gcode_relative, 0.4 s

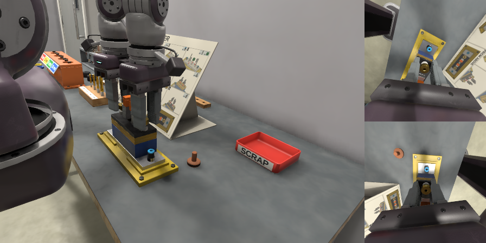R 301 -56 114, 0 1 -100, -96 -27 0, 30. L 293 68 114, 0 0 -100, 96 27 0, 30. Base. Camera 90 -442 317, 57 71 -42, 80 -60 6

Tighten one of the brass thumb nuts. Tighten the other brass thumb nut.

T1 G91 G1 X4.1 Y1.6 Z-0.3 A-0.5 B0.3 C25.1 S0.0
T2 G91 G1 X-4.1 Y-2.1 Z0.0 A0.0 B-0.2 C25.1 S0.0
